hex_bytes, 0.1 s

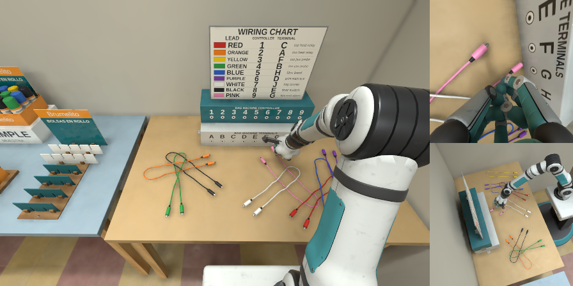R 293 672 602, -3 91 42, 93 -13 34, 14, tips 0 24 107, 11 -3 147, 7 11 148, 4 -7 127, 22 9 82. Base. Head 0 45. Camera 1557, 0 71 71, 100 0 0

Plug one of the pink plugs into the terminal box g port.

7EA7B779C82D7F17B4DAB800800800800800800800800800800800800800800800800800800800800
